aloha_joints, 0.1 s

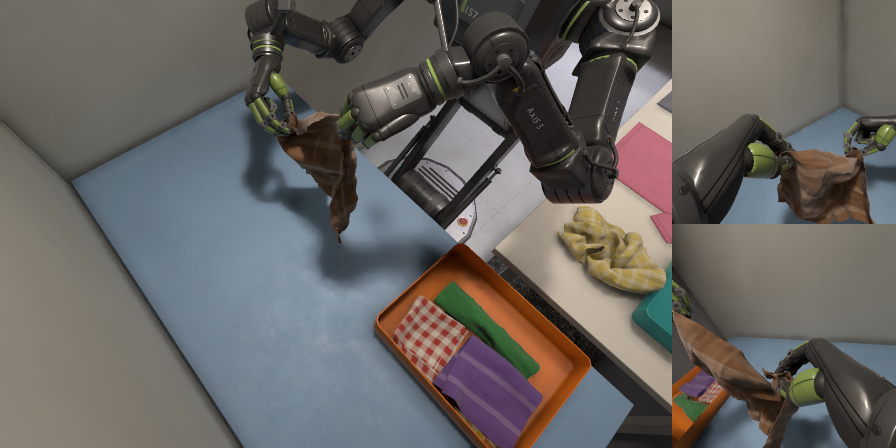R joints 41 13 -6 89 60 -77 28, 588 -85 268, -8 81 -58, 99 14 6, 0, tips 16 45 121, 23 59 125, 6 58 125, -10 43 56, -22 42 51. L joints 74 28 -40 97 55 -82 47, 584 73 397, 14 -41 -90, -96 15 -22, 0, tips 16 -41 125, 25 -50 126, 7 -48 125, -10 -43 56, -22 -42 51. Torso joints 440. Base. Camera 874 347 830, -34 -32 -88, -76 65 5
[1.289, 0.484, -0.705, 1.686, 0.965, -1.427, 0.814, 0.00, 0.016, -0.041, 0.125, 0.025, -0.050, 0.126, 0.007, -0.048, 0.125, -0.010, -0.043, 0.056, -0.022, -0.042, 0.051, 0.712, 0.224, -0.097, 1.556, 1.046, -1.349, 0.486, 0.00, 0.016, 0.045, 0.121, 0.023, 0.059, 0.125, 0.006, 0.058, 0.125, -0.010, 0.043, 0.056, -0.022, 0.042, 0.051, 0.440, 0.000, 0.000, 0.000]

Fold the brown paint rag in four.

[1.355, 0.445, -0.755, 1.688, 0.895, -1.479, 0.839, 0.00, 0.018, -0.069, 0.112, 0.020, -0.037, 0.120, 0.004, -0.035, 0.118, -0.010, -0.043, 0.056, -0.021, -0.042, 0.051, 0.684, 0.225, -0.154, 1.524, 1.103, -1.253, 0.522, 0.00, 0.018, 0.060, 0.114, 0.022, 0.049, 0.121, 0.005, 0.048, 0.119, -0.010, 0.043, 0.056, -0.021, 0.041, 0.051, 0.440, 0.000, 0.000, 0.000]
